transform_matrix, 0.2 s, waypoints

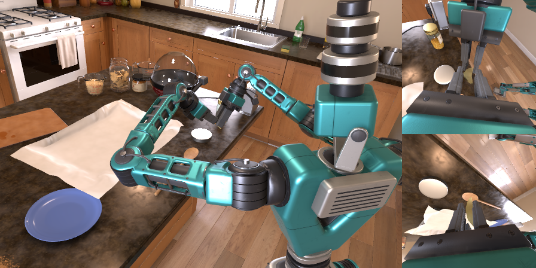R 525 109 133, -11 45 -89, -99 -9 8, 20. L 516 146 161, 27 -73 -63, -96 -27 -9, 29. Camera -408 508 700, 80 -29 -53, -28 -96 9
right matrix: 0.043 -0.993 -0.111 0.525 -0.889 -0.089 0.449 0.109 -0.455 0.079 -0.887 0.133; gripper: 0.020
left matrix: 0.102 -0.958 0.269 0.516 -0.627 -0.271 -0.730 0.146 0.772 -0.094 -0.628 0.161; gripper: 0.029

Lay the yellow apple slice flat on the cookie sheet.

right matrix: 0.043 -0.993 -0.111 0.525 -0.889 -0.089 0.449 0.108 -0.455 0.079 -0.887 0.132
left matrix: 0.102 -0.957 0.271 0.519 -0.626 -0.273 -0.730 0.139 0.773 -0.095 -0.627 0.153
